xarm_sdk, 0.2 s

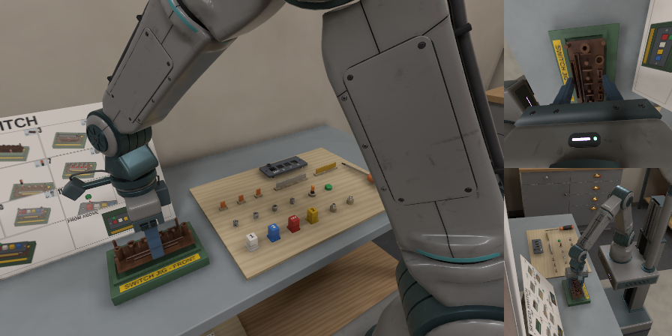R 438 273 908, 0 0 -100, 100 0 0, 54. Camera 14 280 1270, 77 -41 -49, -49 -87 -4
arm.set_servo_cartesian([437.9, 273.2, 908.1, -179.8, 0.0, 89.7])
arm.set_gripper_position(417)

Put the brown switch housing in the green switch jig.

arm.set_servo_cartesian([436.0, 276.1, 902.5, -179.8, 0.0, 89.8])
arm.set_gripper_position(339)
